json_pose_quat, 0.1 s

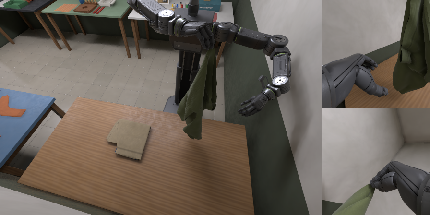R 560 153 732, 30 73 -61, 23 57 79, 0, tips 12 37 104, 20 37 104, 4 44 107, -11 38 102, -23 40 92. L 542 389 401, 10 -59 -80, -93 23 -28, 61, tips 13 -2 105, 18 -76 105, 4 -76 105, -11 -76 102, -23 -76 91. Base. Camera 1081 147 1045, -53 -21 -82, -31 95 -4
{"right": {"position": [0.560, 0.153, 0.732], "rotation": [0.085, 0.174, 0.881, 0.431], "gripper": 0.000, "thumb": [0.012, 0.037, 0.104], "index": [0.020, 0.037, 0.104], "middle": [0.004, 0.044, 0.107], "ring": [-0.011, 0.038, 0.102], "little": [-0.023, 0.040, 0.092]}, "left": {"position": [0.542, 0.389, 0.401], "rotation": [0.138, 0.553, -0.771, 0.283], "gripper": 0.061, "thumb": [0.013, -0.002, 0.105], "index": [0.018, -0.076, 0.105], "middle": [0.004, -0.076, 0.105], "ring": [-0.011, -0.076, 0.102], "little": [-0.023, -0.076, 0.091]}, "base": [0.000, 0.000, 0.000]}

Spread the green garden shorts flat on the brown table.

{"right": {"rotation": [0.085, 0.173, 0.881, 0.432], "thumb": [0.015, 0.057, 0.095], "index": [0.016, 0.029, 0.100], "middle": [0.004, 0.034, 0.102]}, "left": {"position": [0.555, 0.375, 0.400], "rotation": [0.221, 0.539, -0.754, 0.304], "gripper": 0.060, "thumb": [0.013, -0.002, 0.104], "little": [-0.024, -0.077, 0.091]}}
